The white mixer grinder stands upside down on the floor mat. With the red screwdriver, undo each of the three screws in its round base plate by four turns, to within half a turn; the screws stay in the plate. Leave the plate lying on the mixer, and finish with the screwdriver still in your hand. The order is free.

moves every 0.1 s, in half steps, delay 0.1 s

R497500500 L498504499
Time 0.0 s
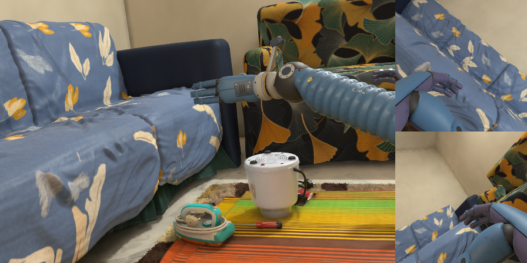C511 R656547608400499496497461592116t515473639i523611642m506611642r489611637e795512528 L513524526475510596597499525116t515527639i523389642m506389642r489389637e612551385

R501510498 L499514502
R504526498498500499500e526488488 L500532500500500497500e513526482
R504544498500500497500e528500492 L500552500e511548481
R503558497e525512492 L502570501e514564483
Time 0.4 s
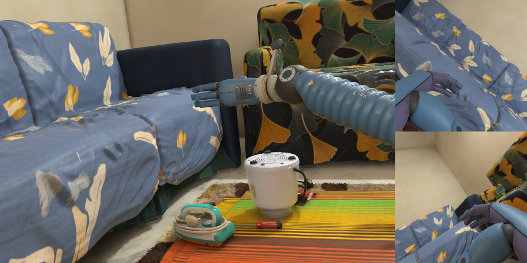C511 R656550608400499496496462592116t515473639i523611642m506611642r489611637e795512529 L513529526475510596597498525116t515527639i523389642m506389642r489389637e612552385

R498554499500500500500e519516493 L499558502500500500500e515562489
R500552500e519514493 L500552500e510558488
R500546500e521514491 L497546500e505556485
R500542500e519514490 L496544502e503556487
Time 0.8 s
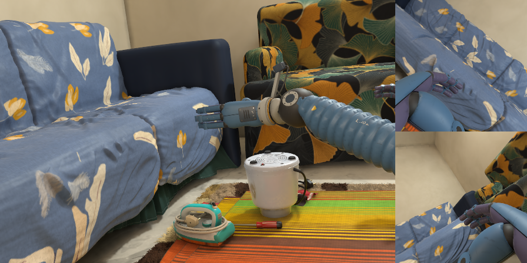C511 R657562608400500496496462592116t515473639i523611642m506611642r489611637e795520530 L513541526475511596597498525116t515527639i523389642m506389642r489389637e613565384

R497542500e518516492 L496538502e501556490
R496534502e518516492 L496528502502500501500e493554489
R493518502502500501500e519510490 L496514502500500503500e485544487
R493504502e516496490 L495498503
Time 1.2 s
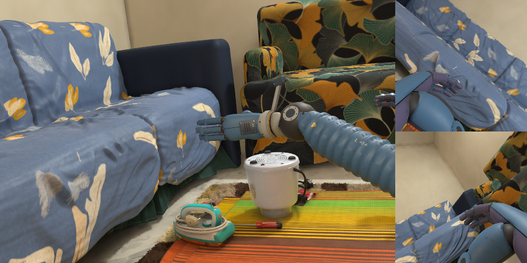C511 R656569608400500496496462592116t515473639i523611642m506611642r489611637e795528531 L513548526475510596597498525116t515527639i523389642m506389642r489389637e612577384

Re516482490
L499500502
R503508500500500500500
hold
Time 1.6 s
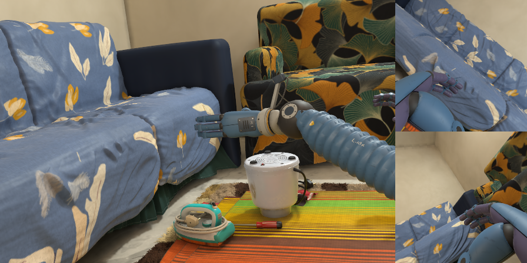C511 R655569608400499496496461592116t515473639i523611642m506611642r489611637e795530532 L512546526475510596597499525116t515527639i523389642m506389642r489389637e609579384

Re515488476
R498504499e507504448
Re500518429
Re495522422
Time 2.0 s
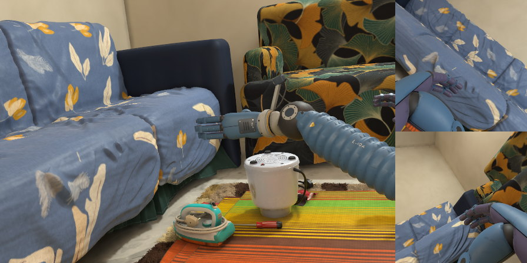C511 R655569608400499495496461592116t515473639i523611642m506611642r489612637e794532528 L512546526475510596597499525116t515527639i523389642m506389642r489389637e609579384

Re493522423
Re490520426
Re487518429
Re486518430
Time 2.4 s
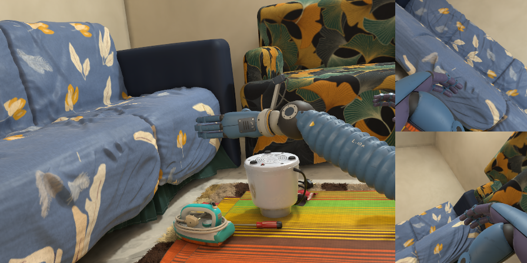C511 R655569608400499495496461592116t515473639i523611642m506611642r489612637e789540516 L512546526475510596597499525116t515527639i523389642m506389642r489389637e609579384

Re482520432
Re482520432
R500502500e478520434
R496502499t500502501i500498500m500498500r500498500e478518436
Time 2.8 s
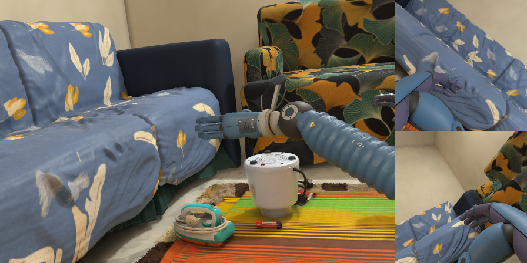C511 R655569608400499495496461592116t515473639i523611642m506611642r489612637e783547506 L513547526475510596597499525116t515527639i523389642m506389642r489389637e609579384

R475502495498504493500t500505502i500495500m500495500r500495500e487510454
R450502491495506485500t500507502i500492500m500492500r500492500e496502470
R422500486493510478500t500509502i500491500m500490500r500490500e497502482
R402498482489512472500t500510501i500490500m500490500r500490500e491506492
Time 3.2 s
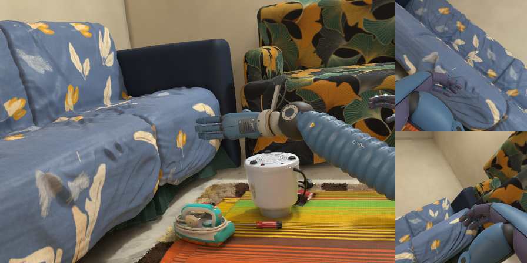C511 R648569607400506498496463593109t515480641i523604642m506604642r489604637e777552500 L512547526475510596597499525116t515527639i523389642m506389642r489389637e609579384

R393502480489512470500t500508503i500490500m500490500r500490500
R392500481490512468500t500510500i500489500m500490500r500490500
R392500481490512468500i500489500m500489500r500489500e475520523
R392500481489512470500t500504498i500490500m500489500r500489500
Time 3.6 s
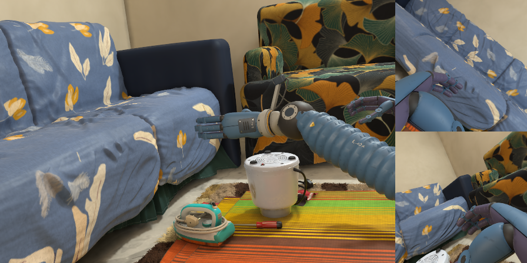C511 R626570604404527506498472596082t515493643i523590642m506590642r490591637e771558505 L513547526475510596597499525116t515527639i523389642m506389642r489389637e609579384

R392500481488512468500t500503499i500490500m500489500r500490500
R392500481489512467500t500508498i500490500m500490500r500490500
R391500483490512468500t500510500i500489500m500490500r500490500
R391502483490512468500t500508501i500489500m500490500r500489500e407544541
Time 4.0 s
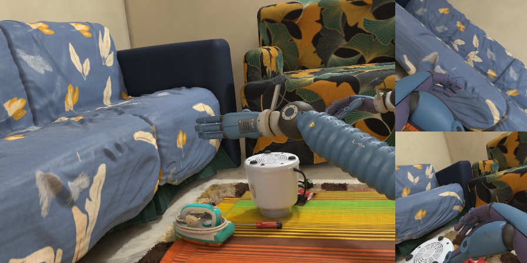C511 R603570601413548511501480598063t515498642i523576642m506576642r490577637e756567516 L513547526475510596597499525116t515527639i523389642m506389642r489389637e609579384

R389502482489512467500t500507501i500489500m500489500r500489500e393542542
R391500483489512467500t500509501i500490500m500489500r500489500e378540535
R388502483488512468500t500510501i500495500m500495500r500495500e370532544
R388504483488512468500t500511501i500495500m500495500r500495500e372520567
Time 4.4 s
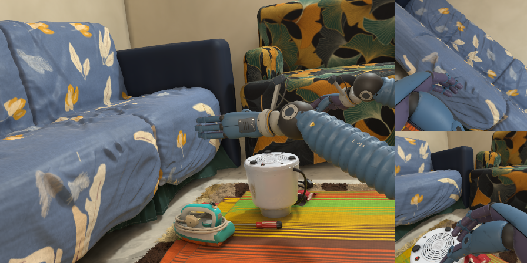C511 R581571598427567513506487599038t515509644i523562642m506562642r489563638e728578525 L512546526475510596597499525116t515527639i523389642m506389642r489389637e610579384

R390502484490510468500t500511500i500496500m500496500r500496500e363512559
R390502484490510468500t500511500r500497500e356504551
R385502483488512468500t500504500i500496499m500498499e354492560
R385500483488512468500t500515500i499491497m500495498e349482550
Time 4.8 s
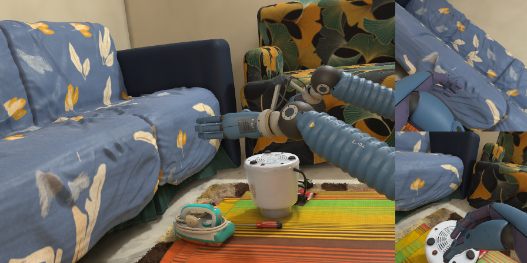C511 R558572594445583513513493599020t515523644i523558642m506558642r490559637e697581537 L512547526475510596597499525116t515527639i523389642m506389642r489389637e610579384

R385502483489510470500t500502500i500501500m500500501e351470548
R385504483490510468500m500501501e353460548
R387502487490512468500e351454533
R388500486489512470500m500501500e354452507
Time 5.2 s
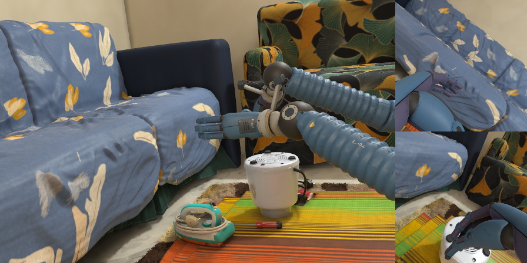C511 R535573591466594509520498598016t515526644i523557642m506557642r490559637e664576547 L512547526475510596597499525116t515527639i523389642m506389642r489389637e610579384

R405502487490510475500e379456497
R428502491493506481500
R460504495
R483502498500500497500
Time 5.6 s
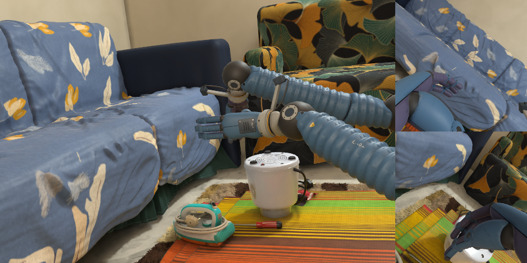C511 R519573589483598505526500596017t515525644i523558642m506558642r490559637e636566547 L513547526475510596597499525116t515527639i523389642m506389642r489389637e610579384

hold
hold
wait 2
R497506503
R496508505
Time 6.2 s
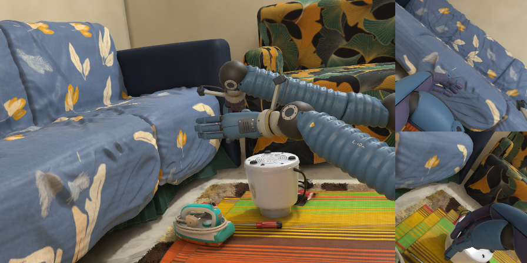C511 R518573588483598505526500596018t515525644i523558642m506558642r490559637e634565547 L512547526475510596597499525116t515527639i523389642m506389642r489389637e609579384

hold
hold
R496508502
R496530502
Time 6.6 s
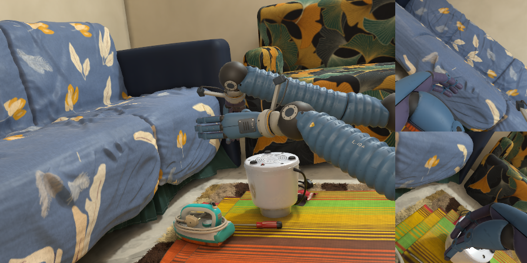C511 R518573589483598505526500596018t515525644i523558642m506558642r490559637e634565547 L512547526475510596597499525116t515527639i523389642m506389642r489389637e609579384

R495556503
R496584505
R495602506500502500500e530516496
R496612507e534516497
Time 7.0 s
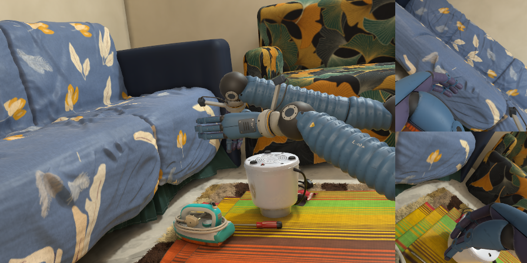C511 R518583589483598505526500596018t515525644i523558642m506558642r490559637e636567545 L513547526475510596597499525116t515527639i523389642m506389642r489389637e610579384

R498614509e532516496
R502614507e536518494
R506614508e541514514
R513612509e548504549
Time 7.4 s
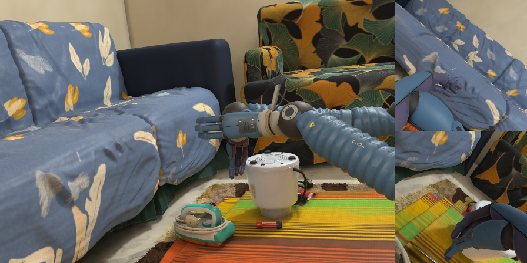C511 R518606591483599505527500596018t515525644i523558642m506558642r490559637e639569543 L512547526475510596597499525116t515527639i523389642m506389642r489389637e609579384

R519610511e550502556
R521606510e544508532
R518598507497500500500e539514510
R512572508e533512505
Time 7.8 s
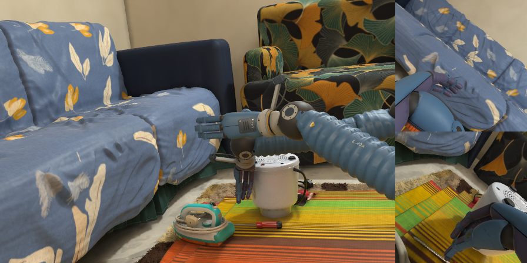C511 R522629592483598505527500596018t515525644i523558642m506558642r490559637e643568550 L512547526475510596597499525116t515527639i523389642m506389642r489389637e610579384

R505548507e532510506
R502526504 L499504502
hold
hold
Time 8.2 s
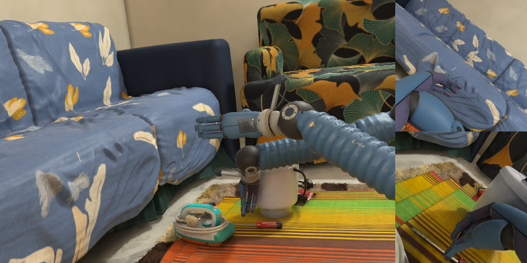C511 R525639593483599504527501596018t515525644i523558642m506558642r490559637e644569549 L513547526475510596597499525116t515527639i523389642m506389642r489389637e610579384

hold
R494532500501502498500
R492556501
R492556501
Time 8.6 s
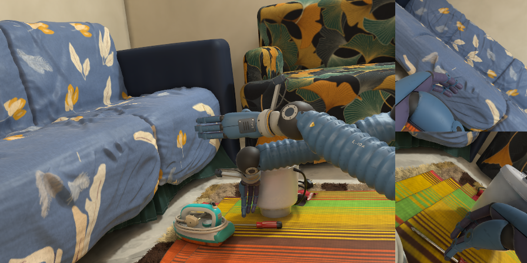C511 R525641593483599504528500596018t515525644i523558642m506558642r490559637e643569548 L513546526475510596597499525116t515527639i523389642m506389642r489389637e610579384

R493542502
R494532500
R494526500
hold
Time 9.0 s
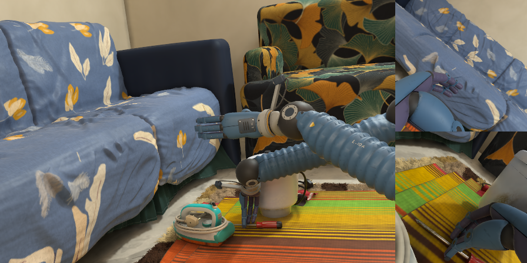C511 R524649593484599505528500596018t515525644i523558642m506558642r490559637e640568546 L512547526475510596597499525116t515527639i523389642m506389642r489389637e610579384

R495510503
hold
R496508502t500503500i500497500m500496500r500496500
Rt500505500i500495500m500495500r500495500
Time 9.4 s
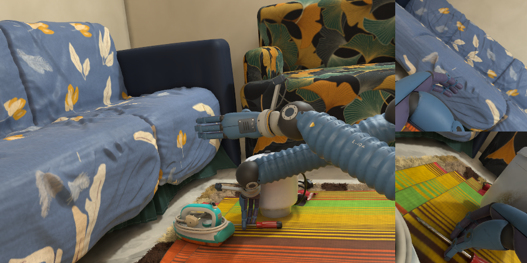C511 R524651593484599505528500596017t515525644i523558642m506558642r490558637e639567546 L512547526475510596597499525116t515527639i523389642m506389642r489389637e610579384

Ri500495500m500494500r500495500
Rt500504499i500495500m500494499r500495500
Rt500504499i500495500m500494500r500495500
Rt499500500i500495500m500499500r500495500
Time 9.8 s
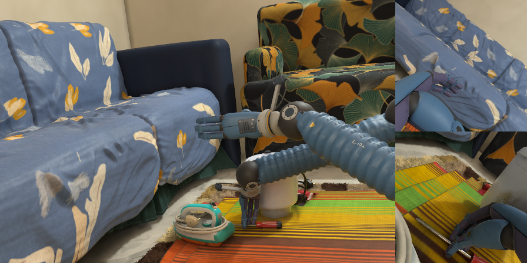C511 R524651593484599505528500596006t515530644i523551642m506551642r489551638e639567546 L512547526475510596597499525116t515527639i523389642m506389642r489389637e610579384

Rt500501500i500499500m500499499r500499500
Rt500510500i499496498m500497498r500499499
Rt501519498i498494496m500495497r500498499
Rt502523497i498490495m500494497
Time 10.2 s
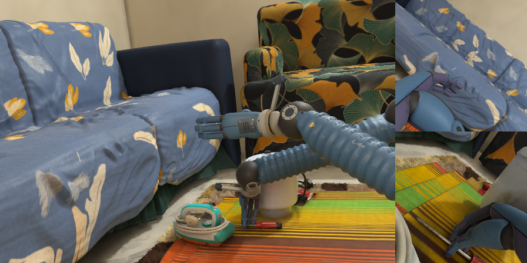C511 R524651593484599505528500596003t515531644i523549642m506550642r489549638e639567546 L512547526475510596597499525116t515527639i523389642m506389642r489389637e610579384

Rr500497499
Ri498489495m499493497
Ri497489495
hold
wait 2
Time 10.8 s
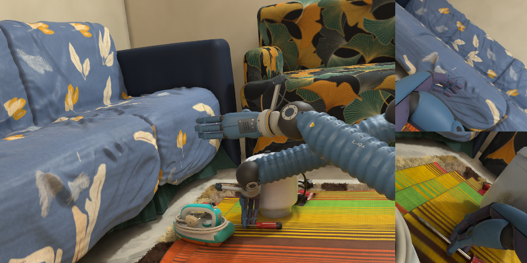C511 R524651593484599505528500596002t515533644i523550642m506549642r489549638e639567546 L512547526475510596597499525116t515527639i523389642m506389642r489389637e610579384

hold
R494508500
hold
R494508500
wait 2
R497502497503502505500
R502494491505502512500
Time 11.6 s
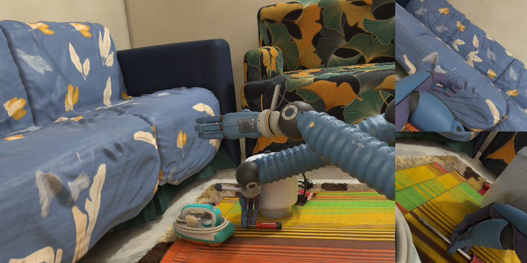C511 R524651593483598505528500596002t515533644i523550642m506549642r489549638e639567546 L512547526475510596597499525116t515527639i523389642m506389642r489389637e610579384

R507486485507500519500
R513478482509500526500e605534513
R518474476512500532500e614532524
R520472470513500534500e615528519
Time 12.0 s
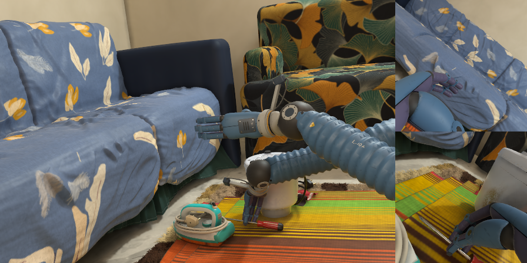C511 R525645590468594511529498596001t515533644i523550642m506549642r489549638e649572546 L512547526475510596597499525116t515527639i523389642m506389642r489389637e610579384

R526474467511500536500e614528508
R526472467511500536500e609524501
R530476468513500537500e606520499
R529476469511498536500 L500504500t500499501i500502500m500502500r500502500
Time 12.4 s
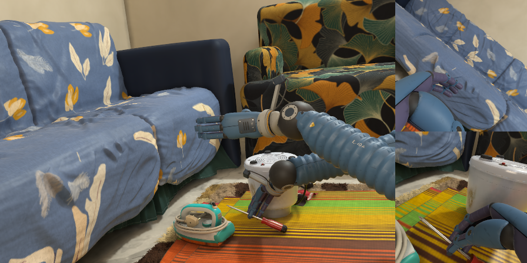C511 R530638583446582519529497596001t515533644i523550642m506549642r489549638e667577546 L512547526475510596597499525116t515527639i523389642m506389642r489389637e609579384

R521466476507494529500 L502498491502502501500t500496502i500505500m500505500r500505500
R511452484502490520500 L504494483502504501500t500493502i500508500m500508500r500508500
R509430484499486520500e579494534 L507490480t500491502i500510500m500510500r500510500
R514414480498482524500e589488544 L508490478501504498500t500489501i500510500m500510500r500510500
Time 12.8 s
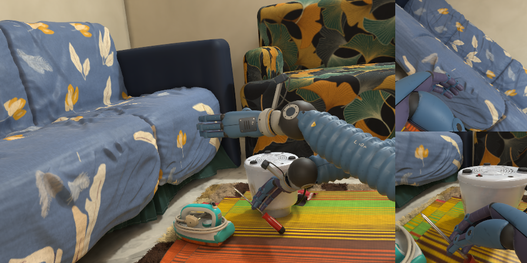C511 R533627578430569519525498597001t515533644i523550642m506550643r489548637e681579545 L513545524477509597597499523111t515522640i523396642m506396642r490396637e609579381

R517406477496478526500t501520498m500492496e592486547 L509488471503506500500t500491503i500510500m500511500r500510500
R514402478498478527500e586484547 L511482465503508500500t500488501i500510500m500510500r500510500
R513404479498478527500e580480548 L513480461502508501500t500489500i500510500m500511500r500511500
R511404478497478529500e573476547 L513478461502508501500t500491498i500511500m500510500r500511500
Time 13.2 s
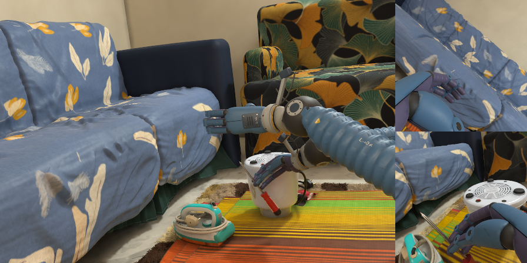C511 R536605573416554507510503599001t514533644i523550642m506550643r489548637e695577553 L516541517481508598598499519081t515506644i523410642m506410642r490409637e607577372

R508404475495476527500e565474547 L514478459503508500500t500499499i500511500m500511500r500510500
R508406472495476525500e558474547 L514480459501508498500i500511500m500510500r500510500
R503404471495476522500e546472550 L514480459500506500500t500496499i500510500m500511500r500510500
R500404469496476520500e538470554 L514478459502508501500t500493501i500510500m500510500r500511500
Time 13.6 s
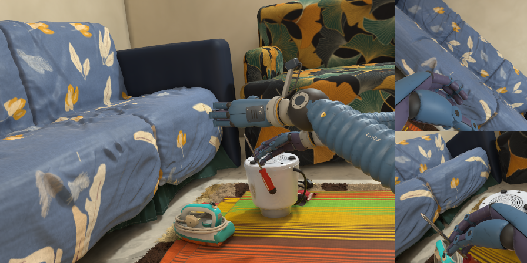C511 R537583566408538491492507600001t514533644i523550642m506550643r489548637e705573561 L519535508486507599599499514064t515503642i523425642m506424642r490423637e603573360

R499406467496476520500t503520498m499491495e533468554 L514480459503508500500t500491501i500505500m500505500r500505500
R497406466494476519500e527468552 L512480458503508500500t500490501i500504500m500504500r500504500
R496406465494474519500e521468552 L514478459502508501500t500489501r500502500
R495408459496474520500e517470548 L514478459502508501500t500497500i500501500m500501500
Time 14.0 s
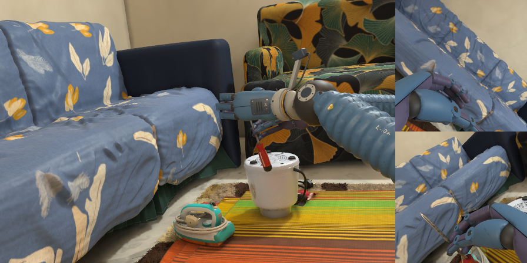C511 R537561558407524474475507596001t515533644i523550642m505550643r489547637e708568571 L523530499491505599600499509045t515492644i523433642m506432642r490432637e600567347

R496418449495474522500e514476539 L514478459503508500500t500491501i499506498m500504499
R495426438495472522500e509482526 L514478459503508500500t500499500i500501500m500501500
R493442425493470523500e506494508 L511478459503508500500t500496500
R492456414493470523500e502506491 L513478461502508501500t500491501i500503500m500501500
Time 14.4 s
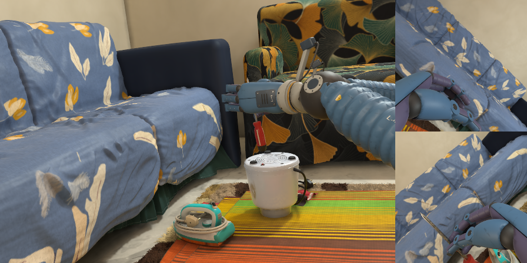C511 R536543546411509455455505589001t515533644i523550642m505549643r489547637e707564577 L526524490497504600600499503035t515486644i523436642m506435642r490433637e598560335

R491470406493472523500e499516473 L513480466502508501500t500498500i500499500m500499500
R492480401493472523500 L514482478503508500500
R492484398493472523500 L512484495503510500500
R492486401493472520500 L511488512503510500500
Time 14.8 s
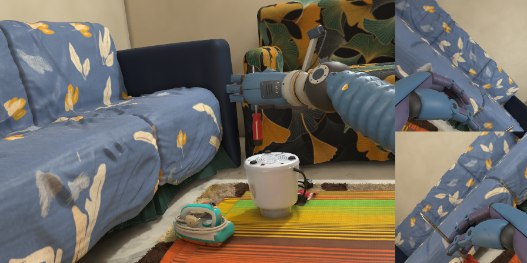C511 R535535524422492438437499578001t515533644i523550642m505549643r489547637e703568571 L530519484502502600600499498034t515483644i523434642m506434642r490433637e596553325

R491488418496476517500r500501501 L510488522503512500500
R494492439497482513500 L510490525503510500500
R497498466 L506496526502508501500
R498502487499496502500 L504500530502506501500
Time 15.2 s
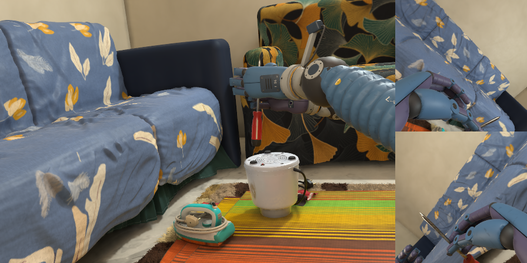C511 R535531508434482427427494568001t515533644i523550642m505549643r489547637e698573561 L533516488510500600600500490034t515483644i523434642m506434642r490433637e591550325

R497504500 L501502530500504500500
L501506527500504500500e488498505
L500504518e493494496
hold
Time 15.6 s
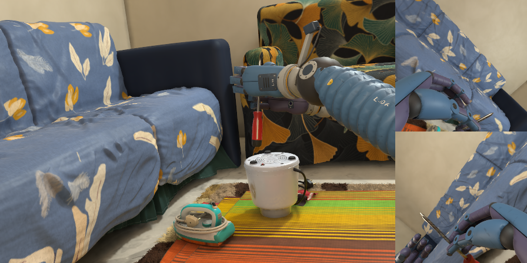C511 R534531507435482427426494567001t515533644i523550642m505549643r489548637e697574561 L534516493513500599599500487034t515483644i523434642m506434642r490433637e587551329

hold
hold
hold
hold
R500502500 L497504503
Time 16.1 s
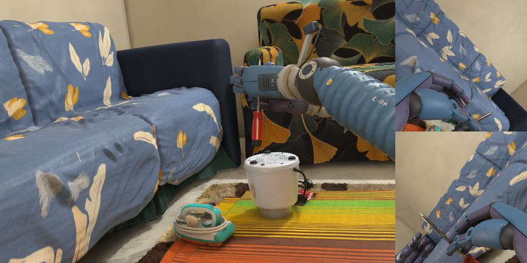C511 R534531507435482427426494567001t515533644i523550642m505549643r489548637e697573561 L534516494513500599599500487034t515483644i523434642m506434642r490433637e586551329

L496506505
hold
hold
hold
L501502511495500506500t500496500i500503500m500503500r500503500
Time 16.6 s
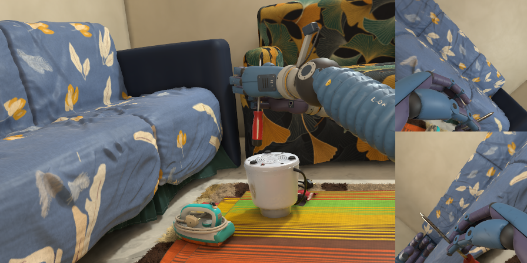C511 R535531507435482427426494567001t515533644i523550642m505549643r489548637e697573561 L533516494513500599599500487034t515483644i523434642m506434642r490433637e586551329

Ri498490496m500491494 L503498524490500512500t500495500i500504500m500505500r500505500
L504496538483502520500t500499500i501500500m500501500
L506496545479502521500t500493500i500503499m500502499
L506498542485502514500t500499500i500501500m500501500
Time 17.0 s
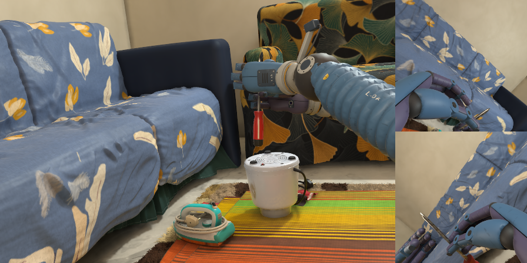C511 R535531507435482427426494567001t515533644i523550642m506549642r489548637e697573561 L534516498513507599599508486027t515480644i523437642m506437642r490437637e581550332

L506504536t500496500i499502500
L502508525499500502500t500502500i500501501
R499502502 L500506516
L498504509
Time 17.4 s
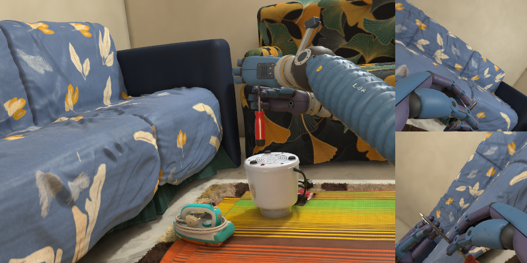C511 R535531507435482427426494567001t515533644i523550642m506549642r489548638e697573561 L536516506513514598598514485023t515476644i523438642m506438642r490438637e577550338

hold
hold
Lt500498500i500502500m500502500r500502500
Lt500495500i500506500m500505500r500505500
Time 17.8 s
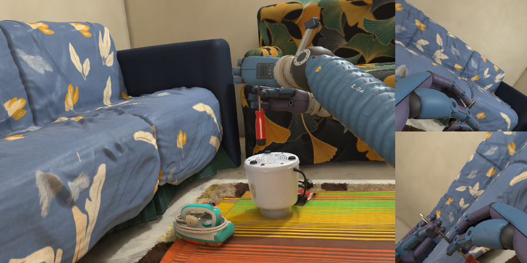C511 R535530507435482427426494567001t515533644i523550642m506549642r489548638e697573561 L536516506513514598598514485024t515478644i523439642m506438642r490438637e576551339

Lr500505500
Lt500495500i500506500m500505500r500505500
Rt501521497i498489495m500492496r500499500 Lt500496500i500506500m500505500r500505500
Lt500496499i500506499m500505500r500505500
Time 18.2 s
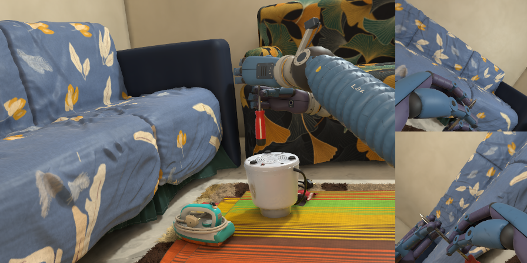C511 R535530507435482427426494567001t515533644i523550642m506549642r489548638e697573561 L536516506513514598598514485012t515472644i523446643m506445642r490444637e576551339

Lt500496499i500506499m500505500r500505500
Lt500496499i500506499m500505500r500505500
Rt502521498r500497499 Lt499500500i499500500m500505500r500505500
Lt500496500i499503499m500501499r500501499
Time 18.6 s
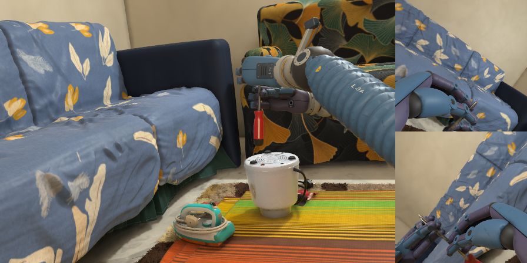C511 R535530507435482427426494567001t515533644i523549642m506549642r489549638e697573561 L536516506513515598598514485003t515469644i524451643m506450643r490449638e576551339

Lt500487499i498506497m500502498r500503499
Lt501478498i498511495m500503497r500503498
Lt502478498m500505497
Li497512495m500507497r500505498
